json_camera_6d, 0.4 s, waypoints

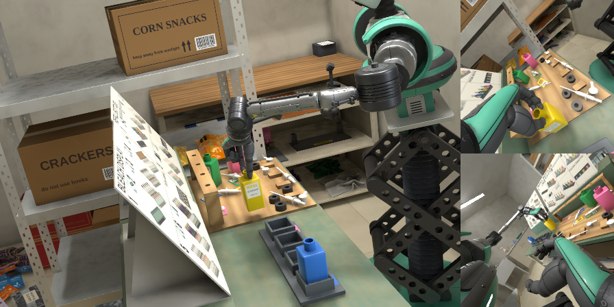R 367 -158 1768, 44 25 -86, -88 31 -36, 51, tips 15 14 124, 24 80 126, 6 80 125, -10 40 66, -21 39 60. L 49 48 1472, 17 93 33, 18 31 -94, 16, tips 15 -31 125, 24 -61 125, 6 -64 126, -10 -40 59, -21 -40 54. Base. Camera 707, -17 -92 -34
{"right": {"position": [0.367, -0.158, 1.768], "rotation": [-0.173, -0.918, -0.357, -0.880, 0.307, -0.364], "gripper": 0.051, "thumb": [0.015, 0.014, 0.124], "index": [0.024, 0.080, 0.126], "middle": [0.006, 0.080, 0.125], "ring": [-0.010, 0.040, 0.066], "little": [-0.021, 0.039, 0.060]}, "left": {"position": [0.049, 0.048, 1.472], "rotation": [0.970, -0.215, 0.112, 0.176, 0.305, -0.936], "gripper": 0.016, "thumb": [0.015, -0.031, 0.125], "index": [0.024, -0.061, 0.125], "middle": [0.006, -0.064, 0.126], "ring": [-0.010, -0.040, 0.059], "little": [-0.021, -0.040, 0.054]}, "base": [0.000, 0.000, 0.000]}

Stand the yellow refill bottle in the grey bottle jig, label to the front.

{"right": {"position": [0.367, -0.158, 1.768], "rotation": [-0.172, -0.918, -0.357, -0.880, 0.306, -0.364], "gripper": 0.051, "thumb": [0.015, 0.013, 0.124], "index": [0.024, 0.080, 0.126], "middle": [0.006, 0.079, 0.125], "ring": [-0.010, 0.040, 0.066], "little": [-0.021, 0.039, 0.060]}, "left": {"position": [0.076, 0.053, 1.391], "rotation": [0.683, -0.352, 0.641, 0.712, 0.123, -0.691], "gripper": 0.001, "thumb": [0.016, -0.045, 0.121], "index": [0.023, -0.055, 0.123], "middle": [0.006, -0.055, 0.122], "ring": [-0.010, -0.041, 0.057], "little": [-0.021, -0.041, 0.052]}, "base": [0.000, 0.000, 0.000]}
